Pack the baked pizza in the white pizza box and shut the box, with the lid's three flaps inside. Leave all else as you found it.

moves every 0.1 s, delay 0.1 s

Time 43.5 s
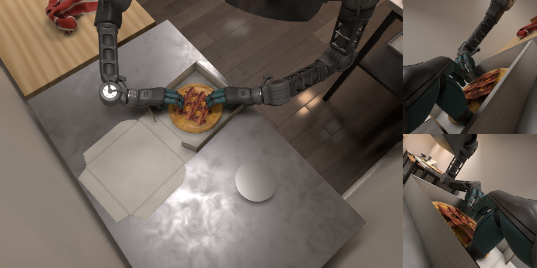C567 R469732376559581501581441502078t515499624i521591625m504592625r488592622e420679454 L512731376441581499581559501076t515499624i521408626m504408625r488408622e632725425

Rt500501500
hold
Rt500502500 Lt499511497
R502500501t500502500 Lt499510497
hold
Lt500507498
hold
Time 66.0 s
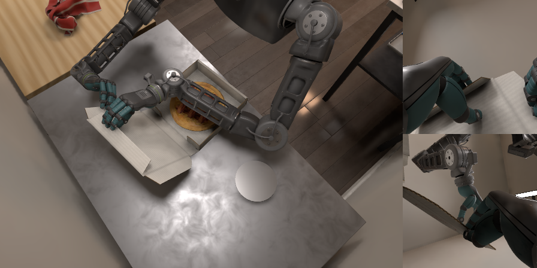C567 R420708357524504403571431514000t515541622i518554624m505556624r486556623e440709470 L432690337436540434527592529051t516486624i521420626m504419626r487421621e551703334

Li500506499
L500502500m501503499
Lt499501500r500501500
Rt501524488i502483492m499498499r501500500
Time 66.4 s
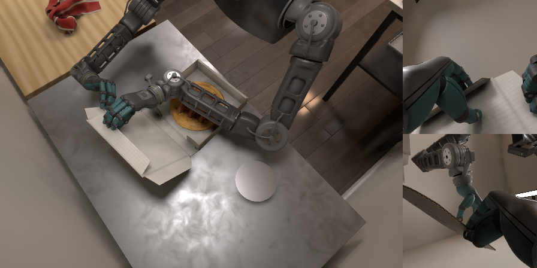C567 R420708357524504403571431514000t515541622i518554624m505556624r486556623e440709470 L432690337436539434527592528049t516485624i521421625m504420625r488422621e551703334

Li500505500m500502500r500499500
L499500499t500503500i500502500m500499500r500496500
Ri500484493m500499500r500499500 L498496498502500498500m500498500
Rt501523489i500485493r501493497 L496489496503500497500t500505500i500498500m500495500r500494500
L493482493504500496500i500498500m500495500
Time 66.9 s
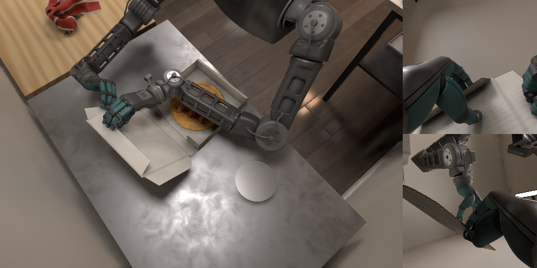C567 R420707357523504403571431514000t515541622i520554624m503556624r487556623e440709470 L432690337436541434528591529052t515487624i521421625m504420625r488419622e551703334

Rr500496498 L492476491506499495500i500497500m500497500e488489494
L494472493507499493500
L500472496506501493500i500498500
L508476501504504493500i500498500
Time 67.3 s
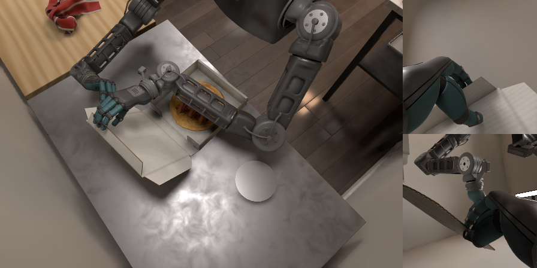C567 R420707357523504403571431514000t516541622i522554624m504556624r487554623e440709470 L429681334441551437535586537059t515491624i521418625m504416625r488415621e546699332

L514485499500508493500
L517494494495511494500
L518501489492513495500
Rm500498499r501498499 L517505487491515496500e544483476
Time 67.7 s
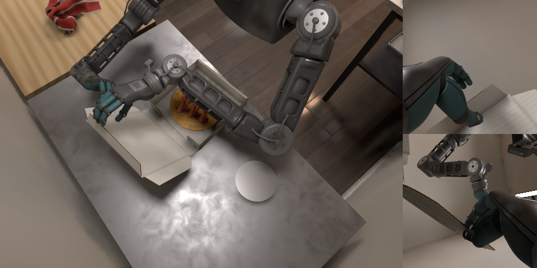C567 R420707357523504403571431514000t516541622i522554624m504556624r487554623e440709470 L434674333440557444547582532060t515491624i521416625m504416625r488415621e552695326

L517506487490516496500
L517505486490515496500
L517505486490515496500
R500500500 L518506487490515496500
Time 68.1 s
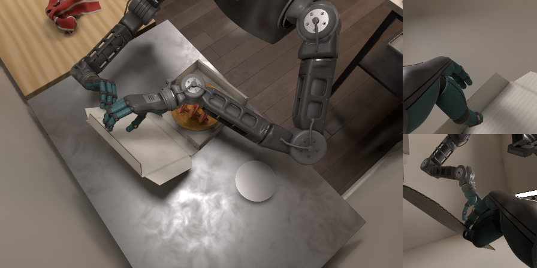C567 R420707357523504403571431514000t516541622i522554624m503556624r487555623e440709470 L441676328432553450557581508060t515491624i521416625m504416625r488415621e571687317

L519506487490515496500
Rt500524488 L518506486490516496500
L518506486490516496500
L518506486490515496500
